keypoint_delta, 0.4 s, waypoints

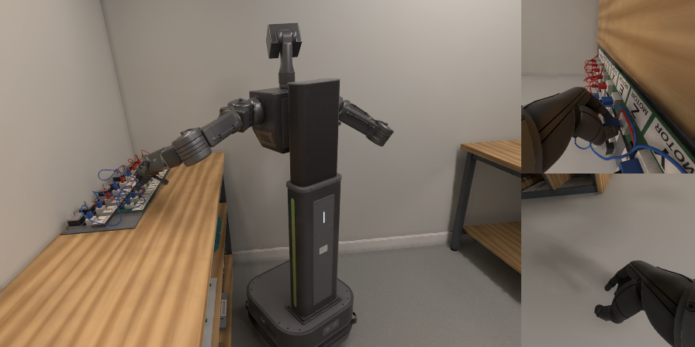R 347 389 1784, 15 68 72, -94 -12 31, 17, tips 13 19 104, 13 60 105, 5 36 62, -8 34 55, -18 33 50. L -538 475 1177, -68 74 1, 9 9 -99, 4, tips 12 -28 104, 13 -52 106, 6 -38 52, -8 -36 47, -19 -35 43. Base. Camera 526, -2 36 93, 100 6 0

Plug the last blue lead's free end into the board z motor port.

R499500500496499501504500499t500500500i500500500m500500500r500500500l501500499 L497509497500500507501501498t508467482i508535479m500500500r500500500l500500500 B500500500
